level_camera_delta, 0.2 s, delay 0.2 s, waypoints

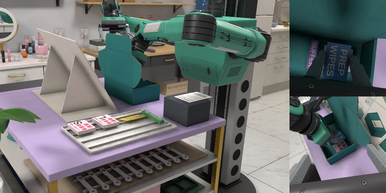R -124 188 1437, 20 62 -76, -97 1 -25, 110. L -75 331 1299, -39 88 -29, -59 0 80, 47. Base. Camera 406, 1 30 95, 100 -3 0

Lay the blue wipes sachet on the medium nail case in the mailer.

R500500500500500500500 L496541496500500500490 B501499500
